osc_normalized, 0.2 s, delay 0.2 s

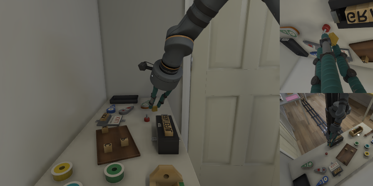R 563 -322 110, 33 -51 -79, -42 67 -61, 26. Base. Camera 459 311 320, 24 -94 -25, -97 -24 -4

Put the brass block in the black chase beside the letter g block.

[-0.091, 0.044, 0.007, -0.022, 0.000, -0.206, 0.69, 0.000, 0.000, 0.000]
